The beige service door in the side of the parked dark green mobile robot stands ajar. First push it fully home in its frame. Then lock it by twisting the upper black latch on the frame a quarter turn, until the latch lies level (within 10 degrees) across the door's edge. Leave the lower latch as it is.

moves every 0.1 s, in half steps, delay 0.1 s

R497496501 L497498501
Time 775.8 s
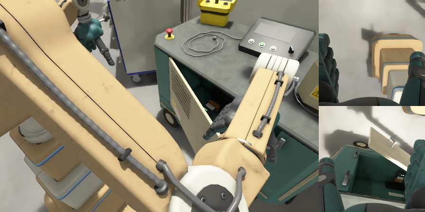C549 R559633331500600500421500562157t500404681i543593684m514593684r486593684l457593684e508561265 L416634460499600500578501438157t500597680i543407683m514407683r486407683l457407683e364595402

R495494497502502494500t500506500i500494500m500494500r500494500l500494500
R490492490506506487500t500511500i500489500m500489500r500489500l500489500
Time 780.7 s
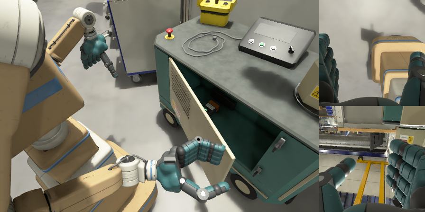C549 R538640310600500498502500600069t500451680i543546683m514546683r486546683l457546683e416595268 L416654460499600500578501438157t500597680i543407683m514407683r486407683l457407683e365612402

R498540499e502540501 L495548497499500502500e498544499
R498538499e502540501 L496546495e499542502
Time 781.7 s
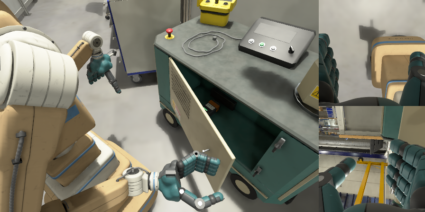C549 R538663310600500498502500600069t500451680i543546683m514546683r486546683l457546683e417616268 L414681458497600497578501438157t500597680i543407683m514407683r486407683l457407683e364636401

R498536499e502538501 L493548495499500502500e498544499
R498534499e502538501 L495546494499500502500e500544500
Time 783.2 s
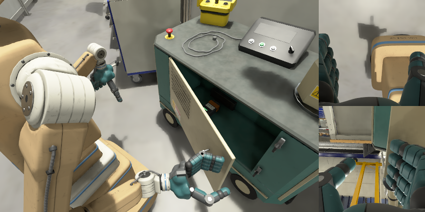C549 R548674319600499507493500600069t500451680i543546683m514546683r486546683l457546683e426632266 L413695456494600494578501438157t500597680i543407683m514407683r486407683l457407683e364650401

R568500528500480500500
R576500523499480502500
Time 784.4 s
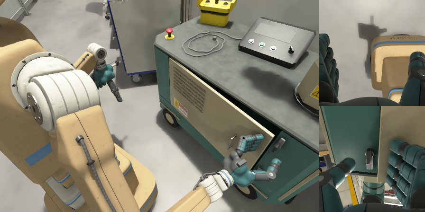C549 R595675341587500550450500587069t500451680i543546683m514546683r486546683l457546683e479632264 L413695456494600494578501438157t500597680i543407683m514407683r486407683l457407683e363650401

R536496522500490500500
R523496516500494500500
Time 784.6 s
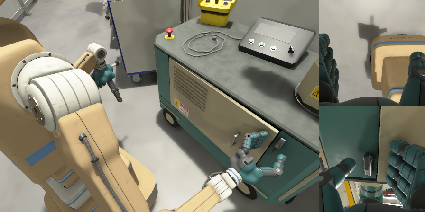C549 R600675344584500555445500584069t500451680i543546683m514546683r486546683l457546683e485631267 L413695456494600494578501438157t500597680i543407683m514407683r486407683l457407683e363650401

R515496513
R512496511
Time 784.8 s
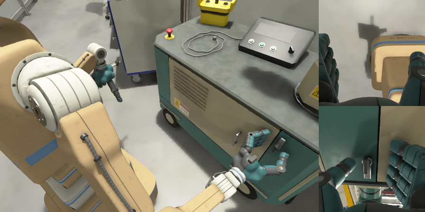C549 R603675346583500556444500583069t500451680i543546683m514546683r486546683l457546683e488631269 L413695456494600494578501438157t500597680i543407683m514407683r486407683l457407683e363650401

R510496510
R512496511
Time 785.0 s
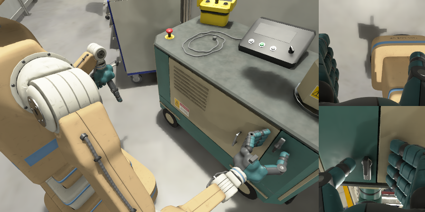C549 R603675346582500557443500582069t500451680i543546683m514546683r486546683l457546683e489631270 L413695456495600494578501438157t500597680i543407683m514407683r486407683l457407683e363650401

hold
R510496510
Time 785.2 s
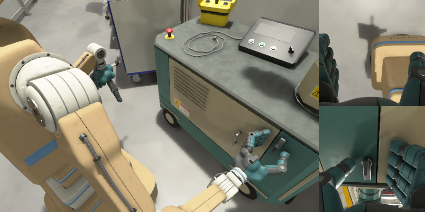C549 R603675346582500557443500582068t500451680i543545683m514545683r486545683l457545683e489631270 L413695456495600494578501438157t500597680i543407683m514407683r486407683l457407683e363650401

hold
R510496507t500503500i500498501m500498501r500498501l500498501
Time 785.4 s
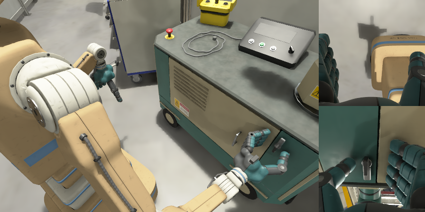C549 R603675346582500558442500582068t500451680i543545683m514545683r486545683l457545683e489631270 L413695456494600494578501438157t500597680i543407683m514407683r486407683l457407683e363650401

R503494499500502500500t500508500i500492501m500492501r500492501l500492501
R494494491500500500500t500512500i500488500m500488500r500488500l500488500
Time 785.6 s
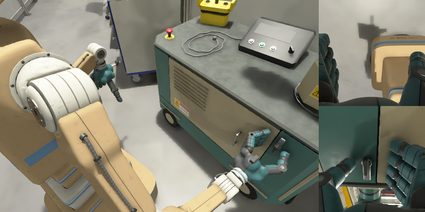C549 R603675346581500558442500581067t500452680i543545683m514545683r486545683l457545683e489631270 L413695456494600494578501438157t500597680i543407683m514407683r486407683l457407683e363650401

R493494485500498500500t500512500i500488500m500488500r500488500l500488500
R493494485500496500500t500512500i500487500m500487500r500487500l500487500
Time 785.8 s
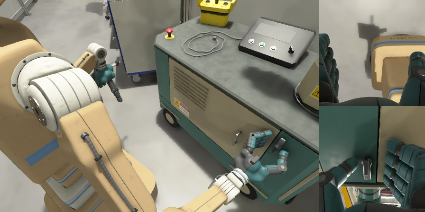C549 R603675346581500559441499581053t500458681i543537684m514537684r486537684l457537684e489631269 L413695456494600494578501438157t500597680i543407683m514407683r486407683l457407683e363650401

R497492491500494500500t500513500i500488500m500488500r500488500l500488500
R499494494t500513500i500487500m500487500r500487500l500487500
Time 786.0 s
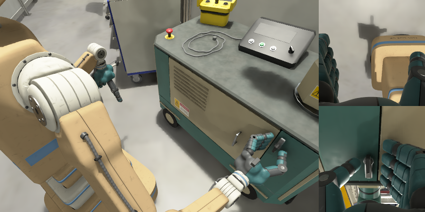C549 R602674344579500561439499579039t500464681i543529684m514529684r486529684l457529684e490630268 L413695456494600494578501438157t500597680i543407683m514407683r486407683l457407683e363650401

R499496497500496500500t500513500i500494500m500494500r500494500l500494500
R500496500t500506500i500494500m500494500r500494500l500494500
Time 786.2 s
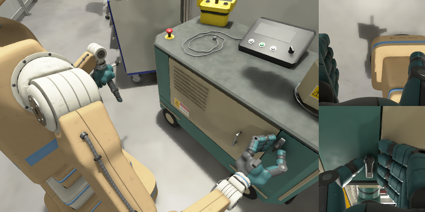C549 R602674344578500562438499578025t500472681i543522684m514522684r486522684l457522684e490629267 L413695456494600494578501438157t500597680i543407683m514407683r486407683l457407683e363650401

Rt500506500i500494500m500494500r500494500l500494500
R501494503t500506500
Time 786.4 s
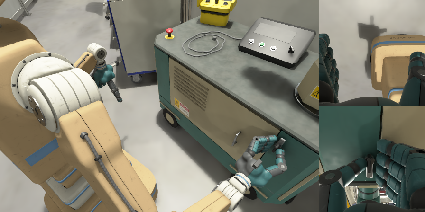C549 R603674344578500563437499578018t500476681i543519684m514519684r486519684l457519684e490629267 L413695456494600494578501438157t500597680i543407683m514407683r486407683l457407683e363650401

Rt500503500i500494500m500494500r500494500l500494500
Rt500500499i500494500m500494500r500494500l500494500
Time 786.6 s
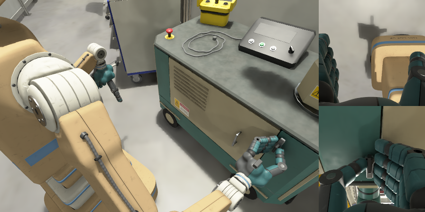C549 R603674344578500563437499578012t500478681i543516684m514516684r486516684l457516684e491629267 L413695456494600494578501438157t500597680i543407683m514407683r486407683l457407683e363650401

Ri500494500m500494500r500494500l500494500
R497494501497500498500i500494500m500494500r500494500l500494500
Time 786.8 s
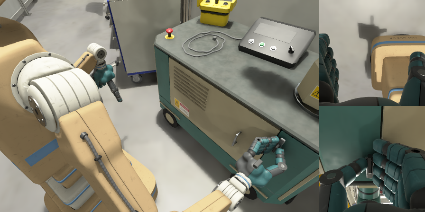C549 R603674344578500563437499578009t500477681i543512684m514512684r486512684l457512684e491629267 L413695456494600494578501438157t500597680i543407683m514407683r486407683l457407683e363650401

R497496501485500487500t500507498i500499499m500499499r500499499l500499499
R498496499468500476500t500515495i500497498m500497498r500498498l500497498
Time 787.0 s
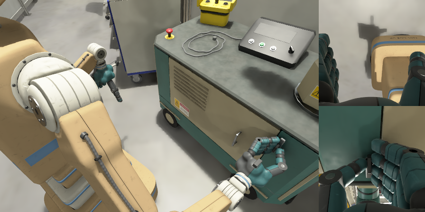C549 R603674344578500563437502578007t500477680i543509684m514509684r486509684l457509684e491629267 L413695456494600494578501438157t500597680i543407683m514407683r486407683l457407683e363650401

R498496499451500461500t500522491i500494496m500495496r500494496l500494496
R497496501438500452500t500522490i500493496m500492496r500493496l500493496
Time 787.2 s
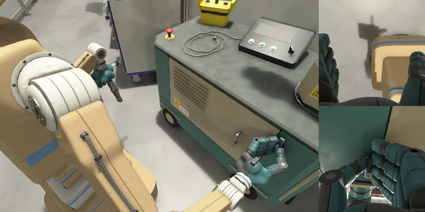C549 R603674344578500563439520576005t500479680i543510683m514510683r486510683l457510683e491629267 L413695456494600494578501438157t500597680i543407683m514407683r486407683l457407683e363650401

R497498501431500445500i500493497r500493497l500493497
R496498499426500442500t500520492
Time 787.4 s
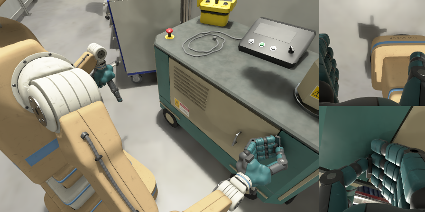C549 R603675344578500562445549568003t500481679i543509683m514509683r486509683l457509683e491629268 L413695456494600494578501438157t500597680i543407683m514407683r486407683l457407683e363650401

R496496499426500442500
R496496499428500446500
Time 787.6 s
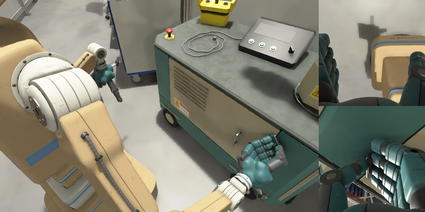C549 R604675343578500562460576551003t500481679i543509683m514509683r486509683l457509683e491629268 L413695456494600494578501438157t500597680i543407683m514407683r486407683l457407683e363650401

R496496499433500449500
R496496499441498455500
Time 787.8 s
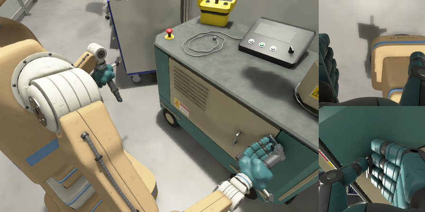C549 R604675343578500562477593529003t500481679i543509683m514510683r486510683l457509683e491629268 L413695456494600494578501438157t500597680i543407683m514407683r486407683l457407683e363650401

R494494501453498463500
R494494501466500472500
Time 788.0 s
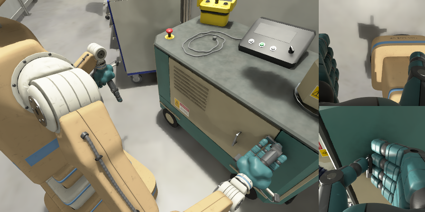C549 R604675343578501563492599509003t500481679i543510683m514510683r486510683l457509683e491629268 L413695456494600494578501438157t500597680i543407683m514407683r486407683l457407683e363650401

R494494501481500485500
hold
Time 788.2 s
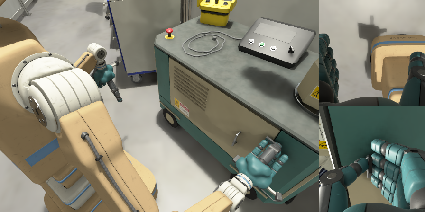C549 R604675343578500562501600498003t500481679i543510683m514510683r486510683l457510683e491629268 L413695456494600494578501438157t500597680i543407683m514407683r486407683l457407683e363650401

hold
Rt500515494i500494497m500494497r500494497l500495497
R491494499t500505498i500498499m500498499r500498499l500498499
R485494494t500499500i500501500m500501500r500501500l500501500
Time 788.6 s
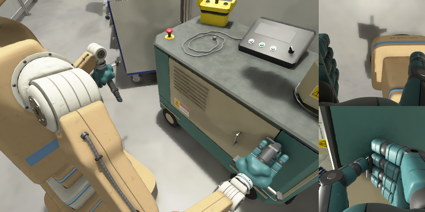C549 R604675343578501562501600497003t500481679i543510683m514510683r486510683l457510683e491628268 L413695456494600494578501438157t500597680i543407683m514407683r486407683l457407683e363650401

R473496486t500499500i500501500m500501500r500501500l500501500
R457496470501500498500t500498500i500501500m500502500r500501500l500501500
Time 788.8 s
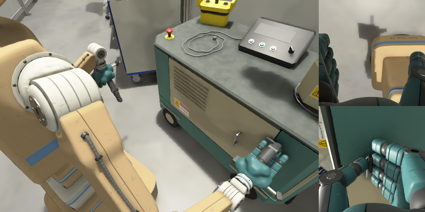C549 R603675343578501563501600497005t500480680i543511683m514511683r486511683l457511683e491628267 L413695456494600494578501438157t500597680i543407683m514407683r486407683l457407683e363650401

R443496456t500498500i500502500m500502500r500502500l500502500
R432496448t500494500i500508500m500509500r500508500l500508500
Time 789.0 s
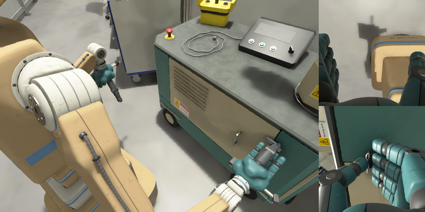C549 R599675340578500562502600497007t500479680i543512683m514512683r486512683l457512683e488628264 L413695456494600494578501438157t500597680i543407683m514407683r486407683l457407683e363650401

R428494446t500488500i500515500m500515500r500515500l500515500
R436494451t500483500i500518500m500518500r500518500l500518500
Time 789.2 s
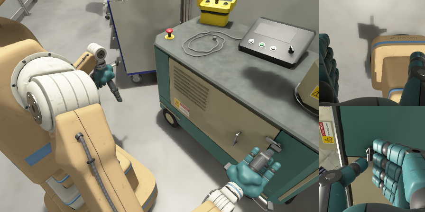C549 R592675334578500562502600497011t500478680i543514683m514514683r486514683l457514683e482625258 L413695456494600494578501438157t500597680i543407683m514407683r486407683l457407683e363650401

R449496462t500480500i500519500m500519500r500519500l500519500
R465496473t500479500i500518500m500518500r500518500l500518500
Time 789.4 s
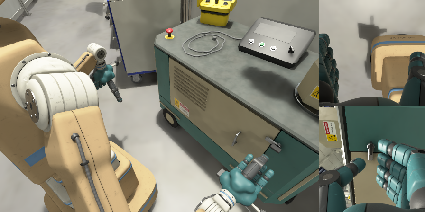C549 R585675329578501562502600497030t500470680i543525683m514525683r486525683l457525683e478623253 L413695456494600494578501438157t500597680i543407683m514407683r486407683l457407683e363650401

R479496485t500479500i500519500m500519500r500519500l500519500
R490496493t500479500i500519500m500519500r500519500l500519500
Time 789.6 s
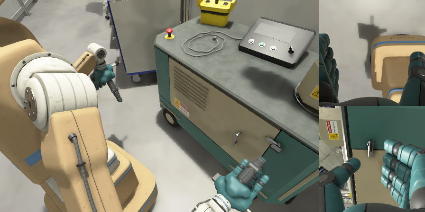C549 R581675325578500562502600497052t500459680i543537683m514537683r486537683l457537683e475621251 L413695456494600494578501438157t500597680i543407683m514407683r486407683l457407683e363650401

Rt500479500i500519500m500519500r500519500l500519500
Rt500486500
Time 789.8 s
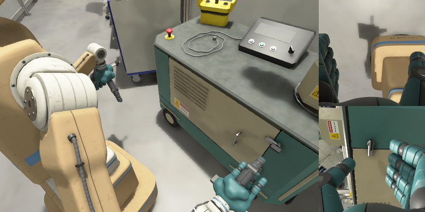C549 R580675324578500562502600497075t500448680i543548683m514548683r486548683l457548683e474621250 L413695456494600494578501438157t500597680i543407683m514407683r486407683l457407683e363650401

Rt500492500
Rt500498500
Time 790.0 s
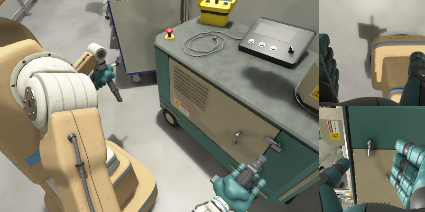C549 R580675324578500563502600497095t500438680i543559684m514559684r486559684l457559684e474621250 L413695456494600494578501438157t500597680i543407683m514407683r486407683l457407683e363650401

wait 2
R499496502
hold
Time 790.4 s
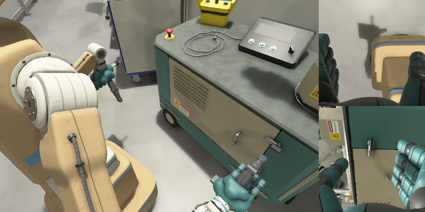C549 R580675324578500563502600498099t500436680i543561683m514561683r486561683l457561683e474621250 L413695456494600494578501438157t500597680i543407683m514407683r486407683l457407683e363650401

hold
R497494501
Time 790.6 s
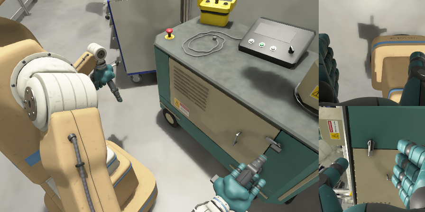C549 R580675325578500563502600498099t500436680i543561683m514561683r486561683l457561683e474621250 L413695456494600494578501438157t500597680i543407683m514407683r486407683l457407683e363650401

hold
hold
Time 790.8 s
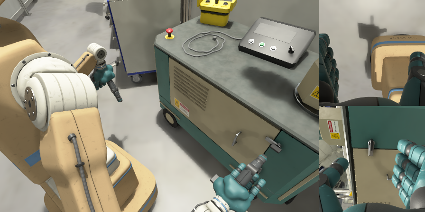C549 R580675325578500563502600498099t500436680i543561683m514561683r486561683l457561683e474621250 L413695456494600494578501438157t500597680i543407683m514407683r486407683l457407683e363650401

hold
hold
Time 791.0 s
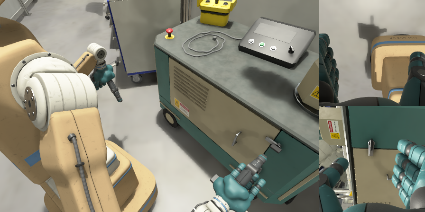C549 R580675325578500563502600498099t500436680i543561683m514561683r486561683l457561683e474621250 L413695456494600494578501438157t500597680i543407683m514407683r486407683l457407683e363650401

hold
hold
